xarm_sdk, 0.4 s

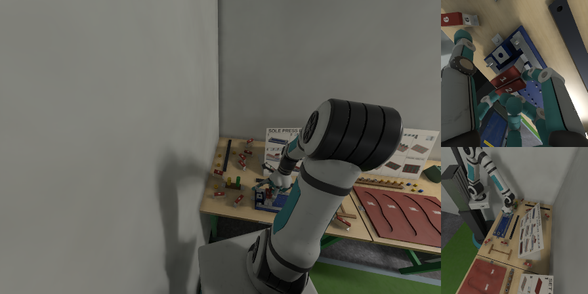R 329 -187 879, -19 17 -97, -41 -91 -8, 80, tips 0 -107 138, 34 -10 147, -9 -12 117, 13 -18 91, -34 -12 148. Base. Camera 21 167 1574, 70 -16 -69, -23 -97 0
arm.set_servo_cartesian([328.7, -186.9, 878.7, -175.5, 14.2, -23.3])
arm.set_gripper_position(431)
arm.move_thumb(0.0, -107.3, 138.1)
arm.move_index(33.7, -10.3, 147.4)
arm.move_middle(-8.7, -12.3, 117.0)
arm.move_ring(12.5, -17.7, 90.5)
arm.move_little(-34.4, -11.5, 148.4)
base.move(0.0, 0.0, 0.0)

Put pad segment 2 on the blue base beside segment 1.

arm.set_servo_cartesian([328.3, -187.2, 873.1, -175.5, 14.2, -23.4])
arm.set_gripper_position(437)
arm.move_thumb(0.0, -107.0, 138.6)
arm.move_index(19.4, -9.2, 143.0)
arm.move_middle(-10.2, -14.2, 113.0)
arm.move_ring(12.2, -16.8, 93.1)
arm.move_little(-18.7, -9.3, 143.2)
base.move(-0.1, -0.1, 0.0)
